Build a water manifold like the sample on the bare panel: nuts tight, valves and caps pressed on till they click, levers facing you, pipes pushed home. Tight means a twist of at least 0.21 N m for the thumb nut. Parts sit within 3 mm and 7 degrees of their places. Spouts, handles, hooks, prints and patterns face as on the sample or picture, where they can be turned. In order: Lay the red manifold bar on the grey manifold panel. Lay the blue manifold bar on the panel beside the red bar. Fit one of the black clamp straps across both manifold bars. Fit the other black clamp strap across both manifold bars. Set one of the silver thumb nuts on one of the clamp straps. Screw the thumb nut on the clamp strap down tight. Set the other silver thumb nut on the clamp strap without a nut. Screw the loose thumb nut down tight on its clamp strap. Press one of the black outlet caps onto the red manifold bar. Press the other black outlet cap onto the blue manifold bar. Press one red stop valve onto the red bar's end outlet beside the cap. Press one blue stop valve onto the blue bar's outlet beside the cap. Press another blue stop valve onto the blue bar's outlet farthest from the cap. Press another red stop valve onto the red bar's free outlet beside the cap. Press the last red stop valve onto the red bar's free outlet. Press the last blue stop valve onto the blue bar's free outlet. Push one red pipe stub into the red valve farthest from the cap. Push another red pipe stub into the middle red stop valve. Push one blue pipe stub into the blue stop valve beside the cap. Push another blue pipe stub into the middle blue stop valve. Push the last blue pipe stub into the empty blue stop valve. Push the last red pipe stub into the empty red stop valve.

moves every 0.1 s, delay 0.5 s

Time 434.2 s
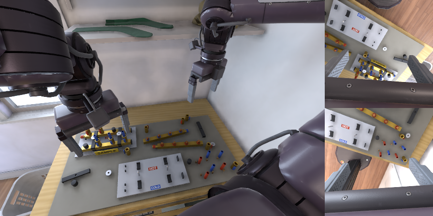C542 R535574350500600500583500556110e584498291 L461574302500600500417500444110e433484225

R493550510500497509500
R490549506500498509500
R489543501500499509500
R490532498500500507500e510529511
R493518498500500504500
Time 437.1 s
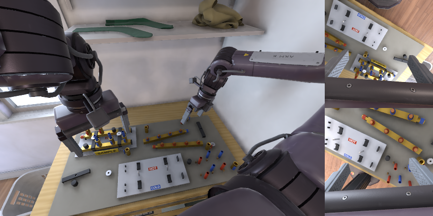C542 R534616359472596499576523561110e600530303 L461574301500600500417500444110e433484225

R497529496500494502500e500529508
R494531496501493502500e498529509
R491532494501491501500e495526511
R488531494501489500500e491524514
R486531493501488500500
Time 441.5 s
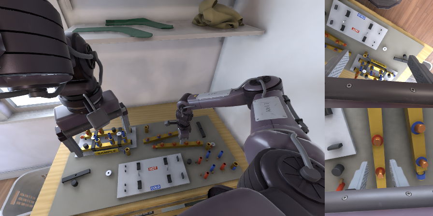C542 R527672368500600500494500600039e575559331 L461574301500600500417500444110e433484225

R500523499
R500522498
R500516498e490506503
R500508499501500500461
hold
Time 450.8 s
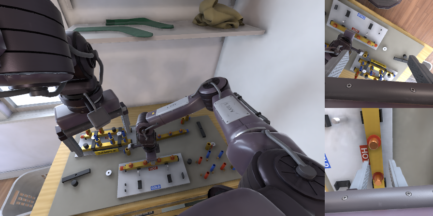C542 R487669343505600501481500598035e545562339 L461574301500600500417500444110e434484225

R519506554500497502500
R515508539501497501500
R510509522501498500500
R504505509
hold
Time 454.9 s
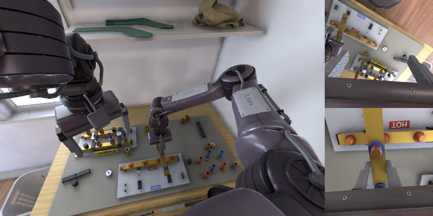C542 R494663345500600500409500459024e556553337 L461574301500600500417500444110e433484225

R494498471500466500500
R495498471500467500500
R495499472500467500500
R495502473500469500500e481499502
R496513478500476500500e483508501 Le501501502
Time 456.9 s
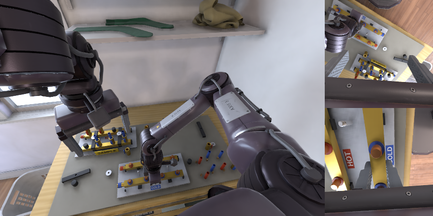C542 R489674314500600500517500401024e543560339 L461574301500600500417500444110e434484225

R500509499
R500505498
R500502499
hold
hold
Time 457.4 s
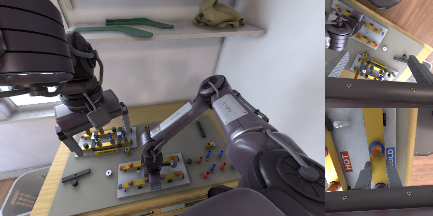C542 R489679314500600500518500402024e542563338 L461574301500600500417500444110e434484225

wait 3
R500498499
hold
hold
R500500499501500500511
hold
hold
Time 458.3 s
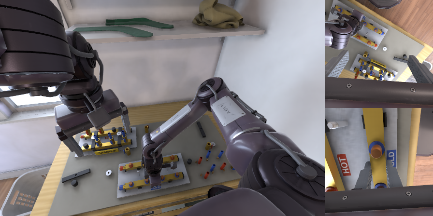C542 R489682315500600500518500402024e541565338 L461574301500600500417500444110e434484225

hold
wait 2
R500496498
R500490498
R502479501500501500500
R506467506500504500500
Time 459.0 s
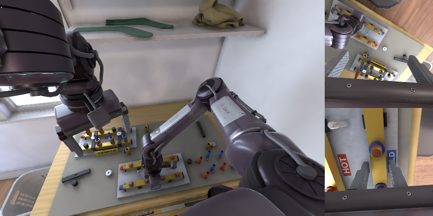C542 R489682315500600501518501402035e541565338 L461574301500600500417500444110e434484225

R515467517500510500500
R528477530500517499500
R537488540500522499500
R541496544500524500500e549499487
R542499545500525500500e544502485
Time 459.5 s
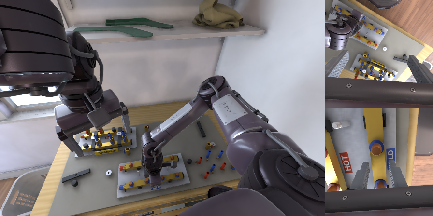C542 R490673316500600501515501401035e546560339 L461574301500600500417500444110e434484225

R541500544500525500500
R540499545501525500500
R540500545501525500500
R541503545500525500500
R541507545500525500500
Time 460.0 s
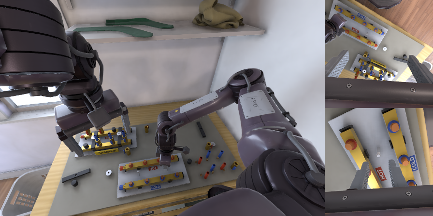C542 R507667335500600500479500402035e571556333 L461574301500600500417500444110e433484225

R541509544501525499500
R541509544501525499500
R540509544501524500500e488505508
R540509545501524500500
R538508543501524500500
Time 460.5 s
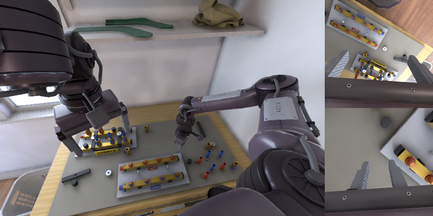C542 R531668361500600500435500424035e582557327 L461574301500600500417500444110e433484225

R536507538500522500500
R531506534501519500500
R522504524501514499500
R514501514501508499500
R506499505501504500500
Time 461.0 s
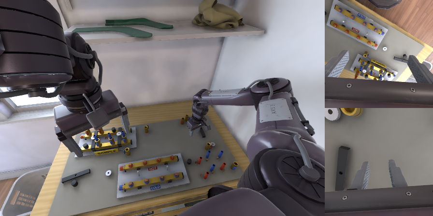C542 R556675388500600500406500466035e576561330 L461574301500600500417500444110e433484225

hold
hold
R501499498
hold
hold
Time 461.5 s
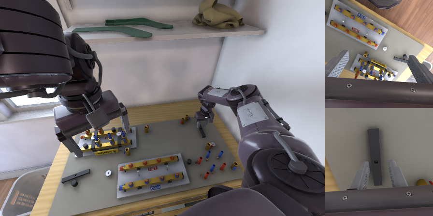C542 R566677400500600500401500488035e565569333 L461574301500600500417500444110e433484224

hold
hold
R500497496
hold
R500497497
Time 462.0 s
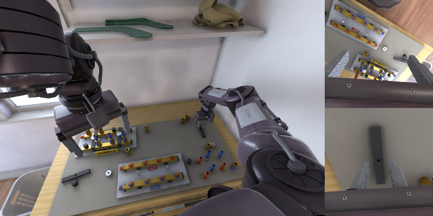C542 R567678400500600500401500489035e565569333 L461574301500600500417500444110e433484225

hold
hold
R499499498
R499502498
R500506498
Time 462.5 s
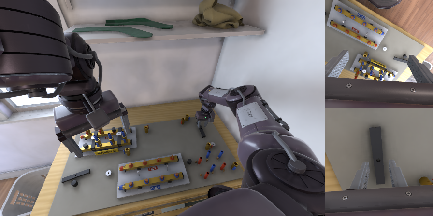C542 R567677400500600500401500489035e566569333 L461574301500600500417500444110e433484225

R501514499500499500500
R501519500
R499516498
R499509497500500499465
hold
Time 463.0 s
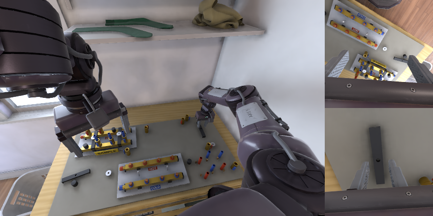C542 R566678400500600500401500489035e564570333 L461574301500600500417500444110e433484225

R500499497
hold
hold
hold
R499497496
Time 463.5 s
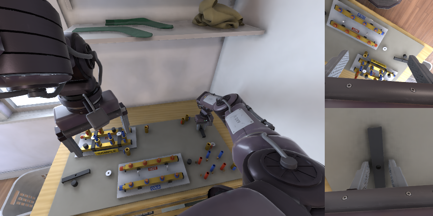C542 R567687400500600499401500488035e557578333 L461574301500600500417500444110e433484224

R497492493
R493486488
R486478480
R480471473e540477490
R476468470500499501500e537484487
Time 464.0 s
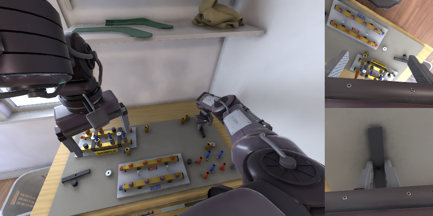C542 R567687400500600500401500488020e557578333 L461574301500600500417500444110e433484225

R470465464
R463462457499499500500
R460471453499499500500
R459484451499498500500
R459494450
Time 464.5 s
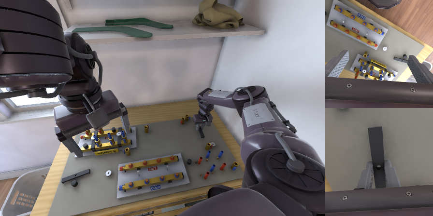C542 R560676392501600501401501488019e577565328 L461574301500600500417500444110e433484224

R459499450
R459500451500499500500
R459500451
R459500451499499501500e482503512
R459499451499498501500
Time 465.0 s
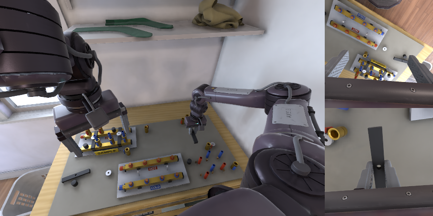C542 R537662366501600500401501485019e587560323 L461574301500600500417500444110e433484225

R463505456
R470514463
R481517475
R492514489
R498508497
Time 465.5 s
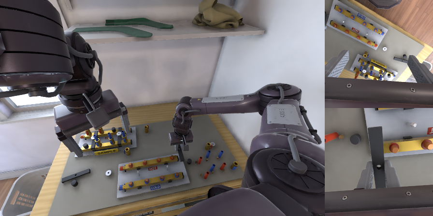C542 R516662343500600500401500483019e580562327 L461574301500600500417500444110e433484225

R500503498
hold
R500499499
hold
hold
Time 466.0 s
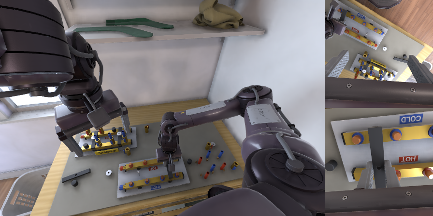C542 R505669329500600500402500483019e572568331 L461574301500600500417500444110e434484225

R500499500
R500499501
hold
hold
hold
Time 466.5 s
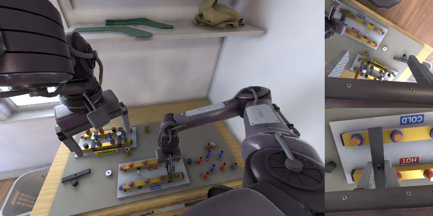C542 R505670329500600500402500483019e572568331 L461574301500600500417500444110e433484225

R499500498
R499501498
R500505498
R500509499
R500512499
R500512498
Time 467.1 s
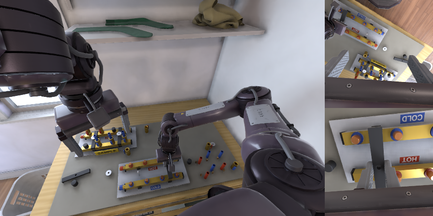C542 R505670330500600500402500483019e571568331 L461574301500600500417500444110e433484225

R500509498
R500505498501499500500
hold
hold
R500505498
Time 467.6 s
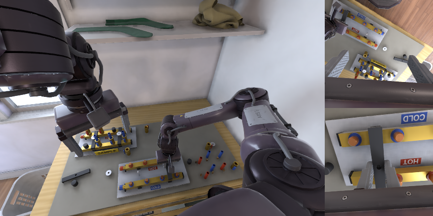C542 R505675330500600500402500483019e570570331 L461574301500600500417500444110e433484225

hold
hold
R499503500
R499501500
R500500498
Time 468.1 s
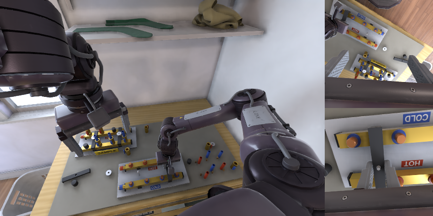C542 R505675330500600501402500482019e570571332 L461574302500600500417500444110e433484226

R501501496
R500500495
R498499496
R500499498499500500500
R502499499
hold
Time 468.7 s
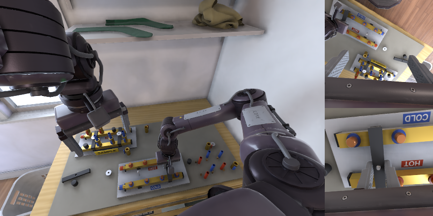C542 R505676329500600501402500482019e570570331 L461574302500600500417500444110e433484225

R499499498
R499500498
R499502498
hold
hold
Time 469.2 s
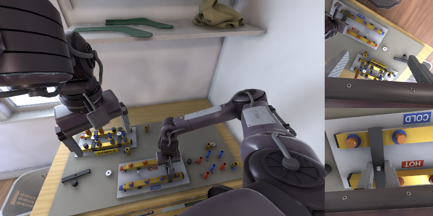C542 R505676330500600500402500482019e570570331 L461574301500600500417500444110e433484225

hold
R500501498
R500502498
R500503498
R500504498500500500513
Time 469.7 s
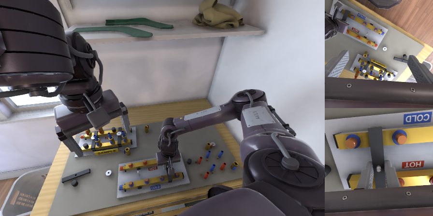C542 R505677329500600500402500482019e570571331 L461574301500600500417500444110e433484225

hold
hold
hold
hold
hold
R499498499
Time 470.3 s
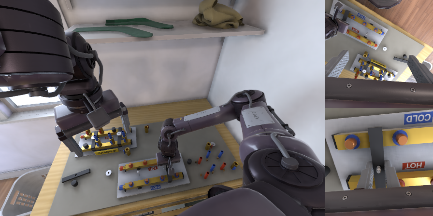C542 R505678330500600500402500482019e569571331 L461574301500600500417500444110e433484225

R500493499
R500486499
R500472499
R499460499e506483501
R499454499e505481501
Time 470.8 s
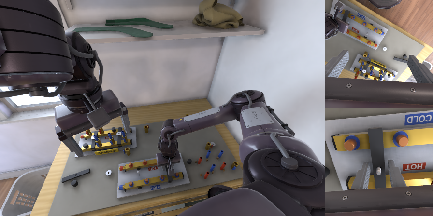C542 R505678329500600500402500482032e569572331 L461574301500600500417500444110e433484225

R500453498e505482500
R500453498e503481500
R500457499e501477501
R500469499e500481501
R500481498e497488502
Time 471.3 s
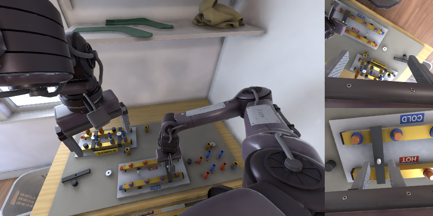C542 R505662329499600501402500482032e573565331 L461574301500600500417500444110e433484225

R500492498
hold
hold
B500500499
B500502491
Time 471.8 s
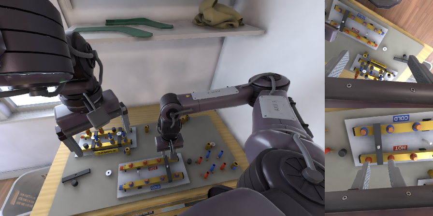C542 R505643329500600501402500482032e575555331 L461574301500600500417500444110e433484225

B501506477
B503510461
B504513448
B504515439
B504517434
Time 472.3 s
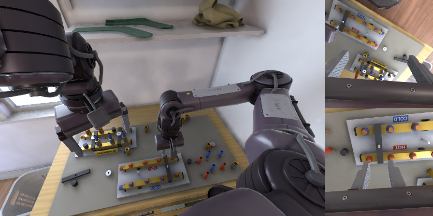C542 R505642329500600500402500482032e574554331 L461574301500600500417500444110e433484224

B505517433
B505516437
B504514444
B503511455
B502507469
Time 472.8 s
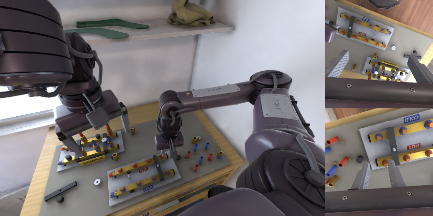C542 R505642329500600500402500482032e575554331 L461574301500600500417500444110e433484225

B501503485
hold
hold
hold
hold
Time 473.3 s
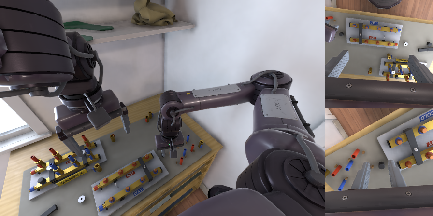C542 R505642329500600500402500482032e575554331 L461574302500600500417500444110e434484225

R501498505500501500511 L492505496500496500460
R505496516500502500500e503491498 L482513493500490500460e496502502
R509493533500504500500e505484497 L465525489500481500460e477507501
R513491548500507500500e506488496 L450535485501473500500e455516504
R515493555500508500500 L441543483501469500500e445523504
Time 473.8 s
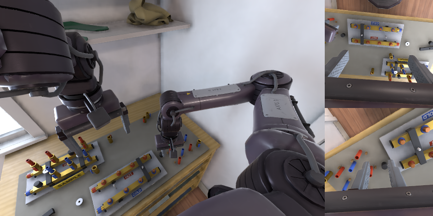C542 R505642329500600500402500482032e575554331 L461574301500600500417500444110e433484225

R515498557500507500500 L439544482500468500460e449526502
R517512558500507499500 L440544481500467500460e450532499
R518526557501508499500 L441543482500467501462e447542496
R518536557501508500500 L441543482500467501500e444554492
R516541555501507500500 L441543482500467501500e449559486
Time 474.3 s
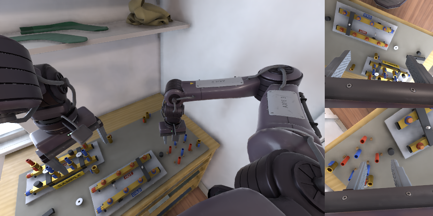C542 R511639350499600500400499492043e578550329 L440590296500600500445501416088e415490225

R513543548501506500500 L440544482500467500500e461555483
R510543536501505500500 L440543482500468500500e473546483
R506543519 L440543481500467501500e479543483
R502540505501501500500 L442543482501468501500e485538486
R501529499 L450543485501472501500e490535492
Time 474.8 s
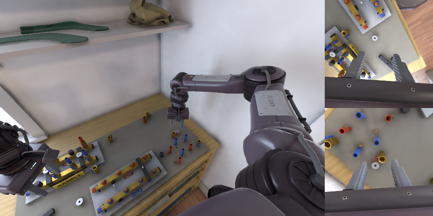C542 R521654382500600499400500506043e568554334 L407615287500600500507500400036e386516220

R500516497 L460542489501478501500e494532501
R500507498 L477542494501488500500e496531506
L493542499501496500500e498529510
L500543501
L501542501
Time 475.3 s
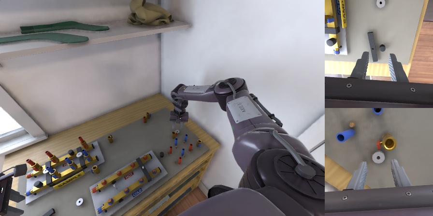C542 R525676393500600500401500511043e555565337 L374642278500600500565499424036e376538210

L501541501
L501539500
L501528499
L501516499
L501506499
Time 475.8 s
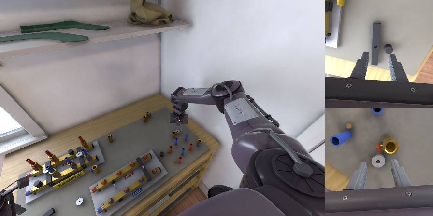C542 R524677393500600500401500511043e554566337 L369666277501600500571500429036e374553214

L500501499
hold
hold
hold
hold
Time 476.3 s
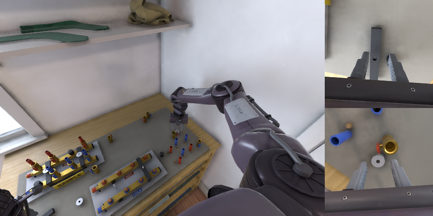C542 R525677393500600500401500511043e555566337 L370677277500600500570500429036e376560219

L501499499
R501499498 L501498498
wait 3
L498503500500499500500
L497507502
L497515502
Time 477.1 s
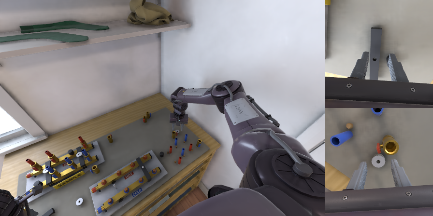C542 R525677393500600500401500511043e555566337 L369677277500600501571500429036e375559219

L497520501500499500500
L499517499
L500509499500500501464
L500504499
hold
hold
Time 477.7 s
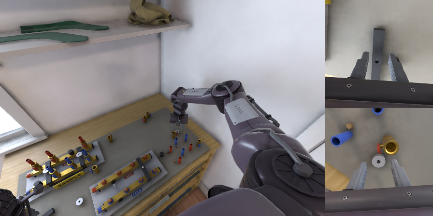C542 R525677393500600500401500511043e555566337 L368682278500600500571500430036e377564222

hold
R500499498
hold
hold
L500498498
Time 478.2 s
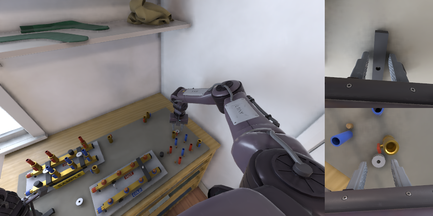C542 R525677393500600500401500511043e555566337 L368686278500600500572500430025e377565223

L500493498
L501485499
L504471501500498500500
L510459503500494499500
L526455511500486499500
L543459518499478500500
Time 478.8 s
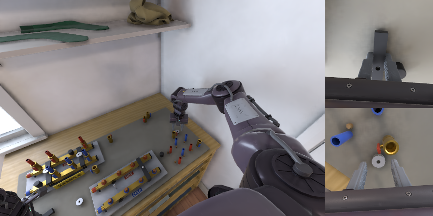C542 R525677393500600500401500511043e555566337 L368684278500600500572500430020e377565222

L552473523499472500500e505496522
L556487526500470500500e509502530
Re495504500 L557496526500469500500
L556499525500469500500
L556500524500469500500
